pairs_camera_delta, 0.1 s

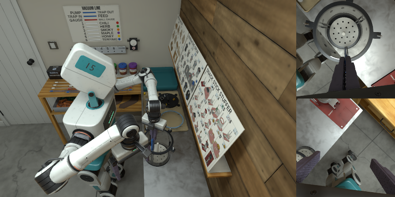R -62 282 746, 1 75 66, -81 39 -44, 128. L 33 234 1073, 1 76 65, 89 30 -36, 3. Base. Camera 1997, -1 -75 -66

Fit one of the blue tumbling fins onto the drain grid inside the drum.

R: position x=+0 y=+0 z=+0 | L: position x=+0 y=+20 z=+18 grip=-3 | base forward=+0 left=+0 turn_left=+0.0
